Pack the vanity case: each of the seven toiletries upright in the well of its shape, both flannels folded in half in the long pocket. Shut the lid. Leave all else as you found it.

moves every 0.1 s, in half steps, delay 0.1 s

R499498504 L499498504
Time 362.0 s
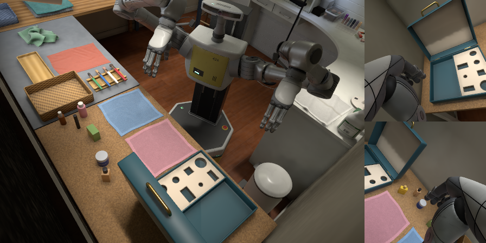C550 R495662454500600500453500412104t509490633i525612635m507613635r489613631e452643536 L596663399500600500547500588104t509510633i525388635m506387635r489387631e670667454

hold
R501500503
R499500502e495496497 L499498502e503494499
Re492492497 Le506490502
Re489488498 Le509486501
Re489488498 L499500504e511486502
Re489484498 Le512482503
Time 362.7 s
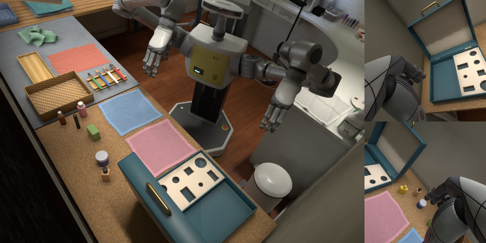C550 R495662454500600500454500411104t509490633i525612635m507613635r489613631e451642536 L596663399500600500547500588104t509510633i525388635m506387635r489387631e671665455

Re488482497 Le514478504
R499500504e487480498 Le514476504
Re487478498 Le514472507
Re488478497 Le514472507
Re488476497 Le513472506
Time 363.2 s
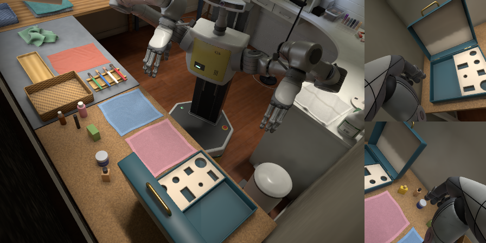C550 R495662454500600500453500412104t509490633i525612635m507613635r489613631e448636536 L596663399500600500547500588104t509510633i525388635m506387635r489387631e675659457

Re489476495 Le513472506
Re487478494 Le513470506
Re487476494 Le513468506
Re489474495 Le513466506
Re489474495 Le511466505
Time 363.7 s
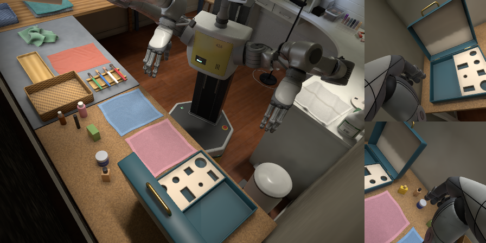C550 R495662454500600500453500411104t509490633i525612635m507613635r489613631e445629535 L596663399500600500547500588104t509510633i525388635m506387635r489387631e679651459

Re489474495 Le511466505
Re490474493 Le509464504
Re490474493 Le508464505
R498498503e492476495 Le507466504
Re493480496 Le506472502
